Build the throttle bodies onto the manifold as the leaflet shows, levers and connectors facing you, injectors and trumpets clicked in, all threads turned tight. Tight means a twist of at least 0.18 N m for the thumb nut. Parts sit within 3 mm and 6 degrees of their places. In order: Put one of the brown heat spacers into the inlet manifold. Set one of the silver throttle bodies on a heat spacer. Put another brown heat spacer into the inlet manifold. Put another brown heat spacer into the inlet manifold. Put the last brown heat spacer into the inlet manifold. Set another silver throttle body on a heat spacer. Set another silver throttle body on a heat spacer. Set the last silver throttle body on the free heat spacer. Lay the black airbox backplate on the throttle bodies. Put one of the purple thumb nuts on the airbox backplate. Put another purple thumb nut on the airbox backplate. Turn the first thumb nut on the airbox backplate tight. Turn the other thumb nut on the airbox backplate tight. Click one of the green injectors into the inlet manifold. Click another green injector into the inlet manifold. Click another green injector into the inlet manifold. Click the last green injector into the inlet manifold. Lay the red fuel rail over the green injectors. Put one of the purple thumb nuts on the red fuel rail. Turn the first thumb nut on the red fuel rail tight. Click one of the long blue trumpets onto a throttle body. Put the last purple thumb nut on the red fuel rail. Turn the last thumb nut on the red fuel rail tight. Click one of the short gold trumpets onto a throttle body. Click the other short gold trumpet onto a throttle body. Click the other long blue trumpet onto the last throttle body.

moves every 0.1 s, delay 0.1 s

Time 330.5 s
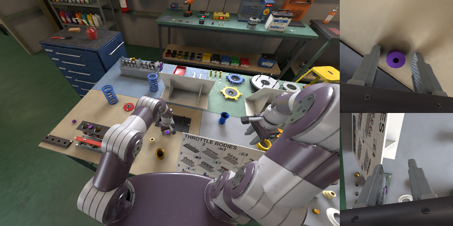C552 R589640316500600500488500599037e554543272 L493715365499600500405499468050e477602327 E500552

L499499499500500500460
L499499499500500500474
hold
hold
hold
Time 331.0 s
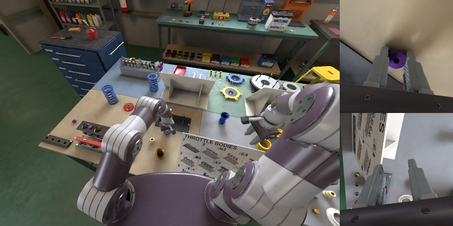C552 R589640316500600500488500599037e554543272 L493715365500600500405500468026e477602327 E500552

hold
L499488500
L499475500
L500457499
L499444498
L498438499
